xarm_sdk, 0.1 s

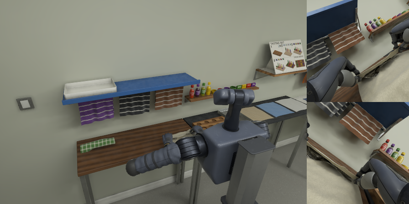R 553 -93 878, 73 10 -67, 67 9 74, 0, tips 13 40 125, 17 50 125, 7 45 63, -10 43 56, -22 42 51. L 531 113 885, 74 -30 -59, -57 19 -80, 0, tips 12 -42 125, 17 -51 126, 6 -45 63, -10 -43 56, -22 -42 51. Base. Camera -568 616 1816, 84 -29 -45, -32 -95 -1
right.set_servo_cartesian([552.5, -92.6, 877.7, 132.2, -0.1, 97.7])
right.set_gripper_position(0)
right.move_thumb(12.9, 39.8, 125.3)
right.move_index(16.8, 50.1, 125.2)
right.move_middle(6.5, 45.4, 62.6)
right.move_ring(-10.4, 43.1, 55.7)
right.move_little(-22.0, 41.7, 51.0)
left.set_servo_cartesian([531.0, 112.9, 885.4, -126.5, -1.8, -110.7])
left.set_gripper_position(0)
left.move_thumb(11.7, -42.1, 124.6)
left.move_index(17.2, -50.9, 125.5)
left.move_middle(6.4, -44.8, 62.6)
left.move_ring(-10.0, -43.0, 55.8)
left.move_little(-21.8, -41.5, 50.7)
base.move(0.0, 0.0, 0.0)

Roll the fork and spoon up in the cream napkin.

right.set_servo_cartesian([552.7, -92.6, 877.6, 132.2, -0.1, 97.7])
right.move_thumb(19.2, 74.4, 108.2)
right.move_index(23.6, 19.1, 108.1)
right.move_middle(6.5, 45.2, 63.2)
right.move_ring(-10.6, 43.4, 55.5)
right.move_little(-21.3, 41.0, 51.3)
left.set_servo_cartesian([531.1, 112.9, 885.3, -126.5, -1.9, -110.7])
left.move_thumb(18.8, -74.1, 108.9)
left.move_index(22.8, -19.2, 108.0)
left.move_middle(6.4, -44.8, 63.0)
left.move_ring(-10.4, -42.6, 55.8)
left.move_little(-21.4, -41.4, 51.0)
